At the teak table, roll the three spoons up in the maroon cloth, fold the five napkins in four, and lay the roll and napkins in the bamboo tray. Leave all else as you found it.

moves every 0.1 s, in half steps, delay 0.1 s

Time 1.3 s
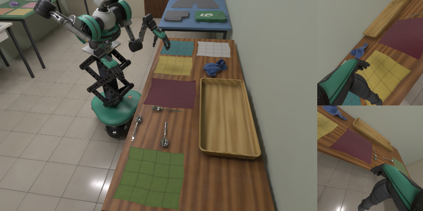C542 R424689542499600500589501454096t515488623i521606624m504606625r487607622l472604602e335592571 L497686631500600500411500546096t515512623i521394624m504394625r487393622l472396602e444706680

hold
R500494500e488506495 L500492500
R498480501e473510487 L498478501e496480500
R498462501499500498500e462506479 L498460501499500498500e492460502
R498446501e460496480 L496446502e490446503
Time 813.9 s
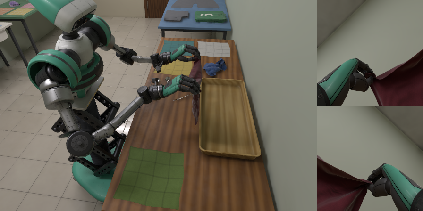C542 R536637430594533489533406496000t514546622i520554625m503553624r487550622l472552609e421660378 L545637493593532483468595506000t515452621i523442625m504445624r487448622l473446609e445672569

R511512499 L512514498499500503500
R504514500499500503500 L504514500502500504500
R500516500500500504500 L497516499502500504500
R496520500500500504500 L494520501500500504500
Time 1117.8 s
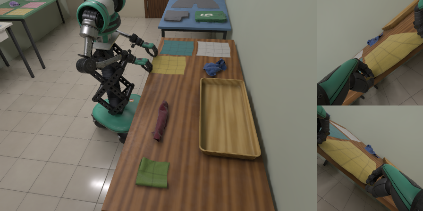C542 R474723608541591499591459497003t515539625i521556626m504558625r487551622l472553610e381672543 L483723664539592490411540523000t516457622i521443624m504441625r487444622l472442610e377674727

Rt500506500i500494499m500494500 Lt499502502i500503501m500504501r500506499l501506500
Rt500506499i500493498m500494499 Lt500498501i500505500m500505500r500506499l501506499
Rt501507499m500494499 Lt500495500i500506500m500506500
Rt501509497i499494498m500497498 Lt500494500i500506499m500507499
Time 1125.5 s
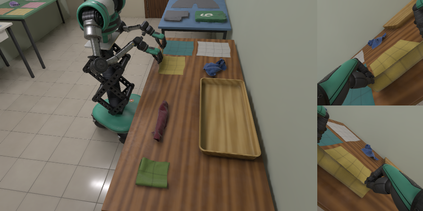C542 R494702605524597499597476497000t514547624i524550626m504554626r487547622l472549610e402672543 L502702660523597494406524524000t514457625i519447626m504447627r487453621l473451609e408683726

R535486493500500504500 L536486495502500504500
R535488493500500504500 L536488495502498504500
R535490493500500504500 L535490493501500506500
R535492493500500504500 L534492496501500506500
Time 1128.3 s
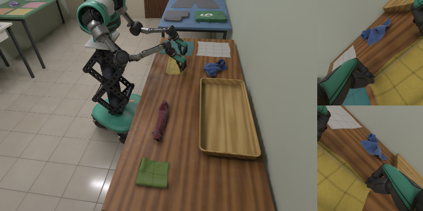C542 R534716598500600500600500497000t513548624i521551626m504554626r487547622l472549610e434670560 L542716654500600500403500524000t514457625i519447626m505447627r487453621l473451609e447678704

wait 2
R502504499 L501504502
R504508498 L503508501
R506514499 L507514501
R506518499 L509518500
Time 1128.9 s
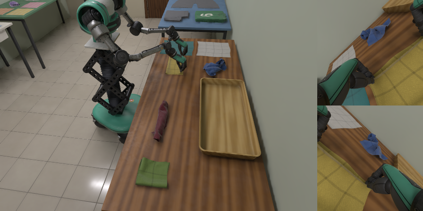C542 R534717598500600500600500497000t513548624i521551626m504554626r487547622l472549610e434670560 L542717654500600500403500525000t514457625i519447626m505447627r487453621l473451609e447678704

R508518498 L509518500e511492503
R507514496t505524489 L509512500e513490507
R508506498500500500500t504516493i499488495m500494497r500503500l500502500 L508508503t503478491i501514494m500507495r500497501l499497501e512492505
R506504499t503504498i500496498m500496498r500504500l500504500 L507504501t502489496i501508497m500505497r500497500l500497500
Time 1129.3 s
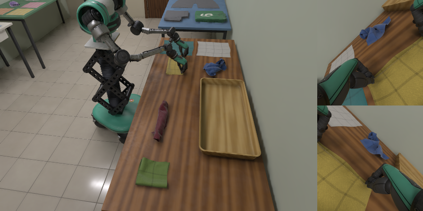C542 R536720598500600500600500497000t513548624i521551626m504554626r487547622l472549610e435670562 L544720653500600500403500525000t514457625i519447626m505447627r487453621l473451609e448677704

R506500499t502489500i500506499m500504499r500511500l499513501 L506502499t501504499i501497500m500497499r500492500l500492500
R504500500t502493500i499501499m500499499r500504500l500504500 L505500497t500499499i499501499m500501500r500497500l500497500
R504498500t502488500i499507499m501504499r500507500l500505500 L505498497t500505499i499496499m500495500r500493500l499494500
R505498502t501494500i499503500m500502500r500502500l501501499 L506498499t500503499i499499499m500498500r500498500l500498500
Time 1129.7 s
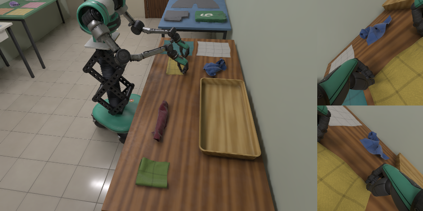C542 R537721597500600500600500496000t514541624i521555625m504556625r487555622l471558610e436669562 L546720653500600500403500525000t515459625i521446626m504447626r487447621l472445609e450676704

R507498501t500492500i500508500m500508500r500508500l501506499 L506498499t501509498i499492498m500491499r500493500l500493500
R507500501t500497501i500503501m500504501r500504500 L506500499t500503500i500498500m500498500r500498500l501497500
R509498500t500493500i500508500m500508500r500508500l500508500 L508498498t500506501i501493501m500494500r500493500l500493500
R508494498t500497500i500503500m500503500r500503500l500504500 L508494498t500504501m500496500r500495500l500494500e513490504
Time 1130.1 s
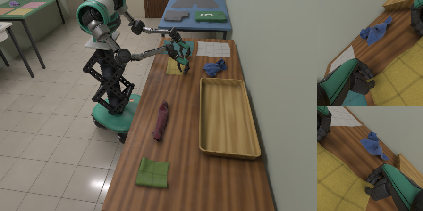C542 R539720598500600500600500496013t515533624i521561625m504561625r487561622l473562609e437669563 L547720653500600500403500525009t515465623i520441624m504441625r487442621l472440609e451675703

R510490497t500493500i500508500m500507500r500508500l500508500 L510490497t500509500i500491500m500490500r500490500l500491500
R508488498t500498500i500502500m500502500r500502500l500502500 L511488499t500501500i500499500m500498500r500498500l500499500
R509484500t500493500i500506500m500506500r500507500l500507500 L508486498t500505500i500495500m500495500r500495500l500495500
R506482499t500498500i500501500m500502500r500501500l500502500 L504482500t500502500i500498500m500499500r500498500l500498500
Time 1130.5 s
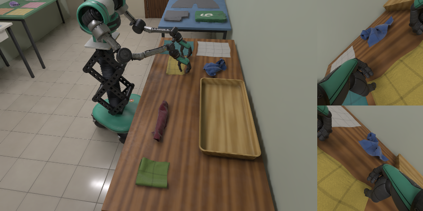C542 R541719597500600500600500497025t515527624i521567625m504567625r487568622l473569609e438668564 L549719653500600500403500525022t515472624i521435625m504434625r487434621l472432609e453674703

R502476499t500494500i500506500m500506500r500506500l500506500 L500476500500502500500t500508500i500492500m500492500r500492500l500491500
R497474499500498500500t500498500i500502500m500502500r500502500l500502500 L498470501500506500500t500502500i500499500m500499500r500499500l500499500
R496468497500494500500t500496500i500504500m500504500r500504500l500504500 L496464505500510500500t500506500i500495500m500494500r500495500l500495500
R495466494500492500500m500502500 L494462505500514500500t500502500i500499500m500499500r500499500l500499500
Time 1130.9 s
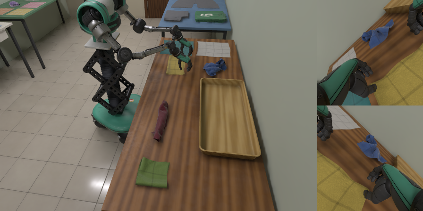C542 R541715597500600500600500497034t515522624i521572625m504572625r487572622l472574609e439667563 L550715653500600500404500526032t515476624i521430626m504430625r487429621l472427609e454673704

R492466493500492500500t500497500i500502500m500502500r500502500 L492468506500516500500t500504500i500495500m500495500r500495500l500495500
R490472494500492500500 L491474505500518500500t500503500
R489478492500492500500 L491486505498518501500m500498500
R488484490500492500500t501500500 L492494506498518501500
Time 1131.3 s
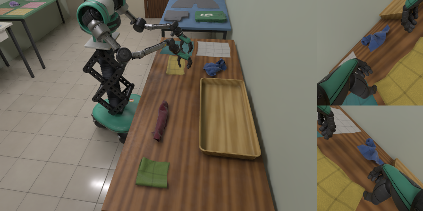C542 R540708596501600500600499503039t514520624i521574625m504574625r487574622l472576609e438666560 L548708654500600500407500536039t515480624i521426626m504426625r487426621l472424609e454672707

R484488486500492500500 L490500507501522502500
R480488483500494500500r500499500 L489500506501524502500
R476488481500492500500t500501500m500499500 L487500505501526502500
R473488478502492499500t500500501l500499500 L485500506501528502500
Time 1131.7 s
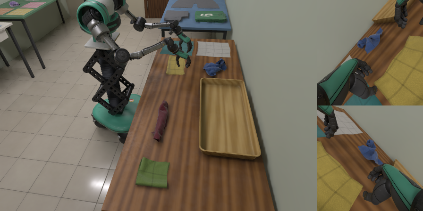C542 R537706593501600500600499508039t515520624i521574625m504574625r487574622l472576609e436665556 L546708655500600500413499550040t515481624i521425626m504426625r487425621l472423609e454671711

R469490476501492497500t500504500i500498500 L484500508503530501500
R466490475501492497500t500501500i500499500 L484500508503532501500
R466490473501492497500 L483502507501534502500
R462490470501492497500m500499500r500499500e463490456 L483502507501534502500
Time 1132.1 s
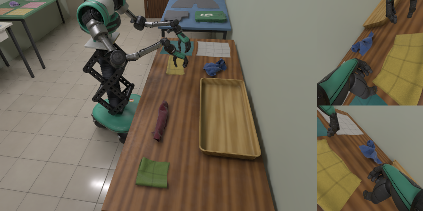C542 R531703589502600500599497513036t515522624i521573625m504573625r487574622l472575609e430666549 L543708656499600502425498566040t515481624i521425626m504426625r487425621l472423609e455670714

R459492469501490497500 L483502507501536502500
R458492468501490497500l500499500 L481500507503536501500
R457492466501492497500i500499500 L482500509503536501500
R457492466503492496500i500499500 L481500507503536501500
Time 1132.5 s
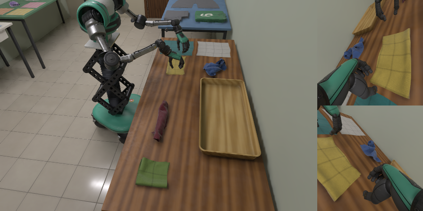C542 R523702583505600501598495520036t515521624i521573625m504572625r487573622l472575609e422664540 L540708658499600504444497583040t515481624i521425626m504426625r487425621l472423609e456669717

R457494466503492496500t500504500i500498500m500499500 L481502507503536501500
R457494466501492497500t500501500i500499500r500499500 L481502507504536503500
R457494466501492497500t500504500i500498500m500499500 L483502507504536503500
R457494466501492497500t500501500i500499500l500499500 L483500507502534504500
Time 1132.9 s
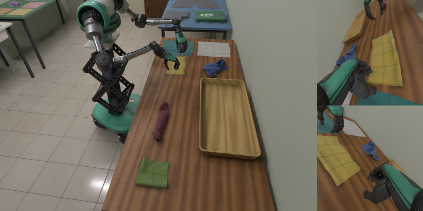C542 R515700576508600502596492525033t515523624i521571625m504571625r487573622l472574609e412660532 L536709659500600506467494594040t515481624i521425626m504426625r487425621l472423609e457667718

R460494467501492497500t500499500i500501500 L483502507501534502500
R461494468502492499500t500499500i500501500 L483502507503532501500
R462494470501494497500 L485502506503530501500
R463496472501494497500t500501500i500499500r500499500l500499500 L485502506504528503500
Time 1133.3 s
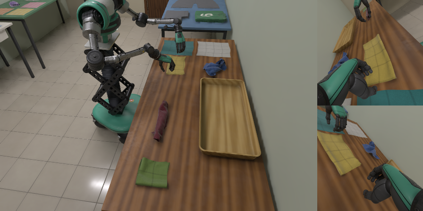C542 R507699570510599503595490531033t515523624i521571625m504571625r487572622l472574609e403653526 L533709661501600508490493599040t515481624i521425626m504426625r487425621l472423609e459665718

R466496475501494497500t499500500m500499500 L486500503503526501500
R471496475502496499500t500501500m500499500 L487500505503524501500
R473498478502496499500 L488500504501522502500
R475498479501496497500r500499500l500499500 L488500504501520502500
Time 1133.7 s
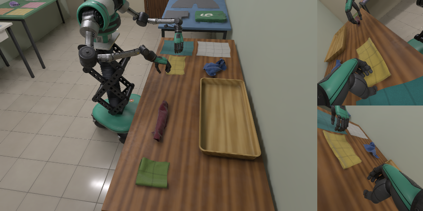C542 R500698565511599504593488534031t515524624i521570625m504570625r487571622l472573609e395644520 L530709662502600509508490599040t515481624i521425626m504426625r487425621l472423609e460664718

R478498484 L492500502501516502500
R483498489502498499500 L495500503503512501500
R489498492502498499500i500499500m500499500 L496500502502508499500
R494500492500498500500 L496500502500506500500
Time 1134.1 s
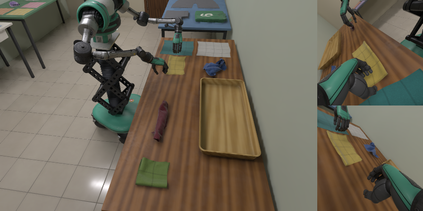C542 R496698561513599505592486536031t515524624i521570625m504570625r487570622l472572609e392636518 L528710662502599510520490597040t515481624i521425626m504426625r487425621l472423609e462663717

hold
hold
hold
hold
L500506500
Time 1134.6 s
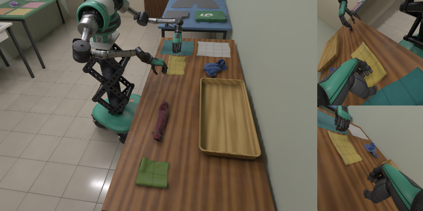C542 R495698560513599505592486537030t515524624i521569625m504569625r487570622l472572609e391634517 L528710662502599510523490597040t515481624i521425626m504426625r487425621l472423609e462663717

L502514499
L503526496
L504532495
L504532495
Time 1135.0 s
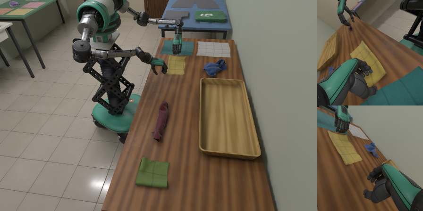C542 R495698560513599505592486537030t515524624i521569625m504569625r487570622l472572609e391634517 L528713662502599510523490597040t515481624i521425626m504426625r487425621l472423609e462663716

L503526496
L502520499
L500516500
L500512500
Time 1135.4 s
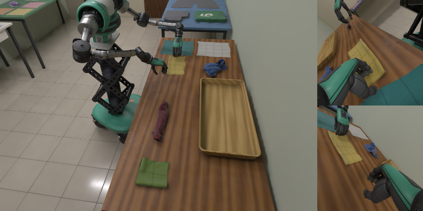C542 R495698560513599505592486537030t515524624i521569625m504569625r487570622l472572609e391634517 L529718662502599510523490597040t515481624i521425626m504426625r487425621l472423609e462664714

L500510500
L500508500
L500508500
hold
